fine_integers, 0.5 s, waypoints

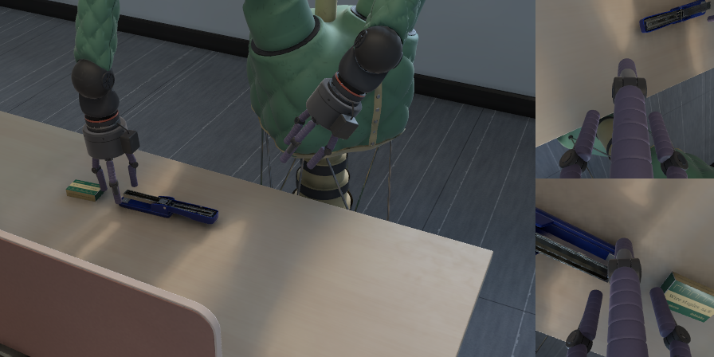R 259 -562 33, 4 6 -100, 34 -94 -4, 58. L 449 -254 168, -22 -49 -85, -37 -76 53, 59. Camera 1440 -636 840, -78 26 -57, 32 95 0
25929,-56198,3322,-30462,-5356,-832,5767,44852,-25358,16835,25200,-5806,-1481,5854

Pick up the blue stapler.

25913,-56178,878,-30472,-5358,-835,5765,44851,-25356,16835,25204,-5806,-1486,5853
